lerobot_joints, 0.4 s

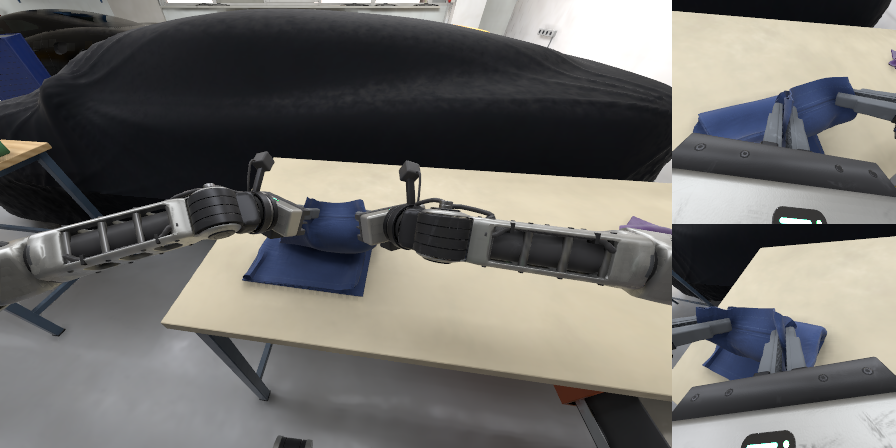R joints 72 37 -89 119 20 -57 74, 499 -14 342, 74 43 -52, 47 -88 -7, 8. L joints 55 53 -68 122 34 -45 47, 502 99 342, 70 -48 -53, -53 -84 7, 7. Torso joints 398. Base. Head 6 43. Camera 123 8 666, 73 7 -68, 10 -100 0
{"right_j1.pos": 72.5, "right_j2.pos": 37.2, "right_j3.pos": -89.4, "right_j4.pos": 119.2, "right_j5.pos": 20.0, "right_j6.pos": -57.0, "right_j7.pos": 74.2, "right_grip.pos": 7, "left_j1.pos": 55.1, "left_j2.pos": 53.3, "left_j3.pos": -68.2, "left_j4.pos": 121.7, "left_j5.pos": 34.2, "left_j6.pos": -45.5, "left_j7.pos": 47.3, "left_grip.pos": 6, "t1.pos": 397.8, "forward.pos": 0.0, "left.pos": 0.0, "turn_left.pos": 0.0, "pan.pos": 5.7, "tilt.pos": 43.0}

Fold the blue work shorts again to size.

{"right_j1.pos": 62.9, "right_j2.pos": 37.8, "right_j3.pos": -92.7, "right_j4.pos": 124.9, "right_j5.pos": 6.0, "right_j6.pos": -61.4, "right_j7.pos": 79.7, "right_grip.pos": 6, "left_j1.pos": 43.6, "left_j2.pos": 56.7, "left_j3.pos": -69.3, "left_j4.pos": 128.2, "left_j5.pos": 18.5, "left_j6.pos": -43.9, "left_j7.pos": 55.2, "left_grip.pos": 5, "t1.pos": 397.9, "forward.pos": 0.1, "left.pos": 0.0, "turn_left.pos": 0.0, "pan.pos": 5.7, "tilt.pos": 43.0}
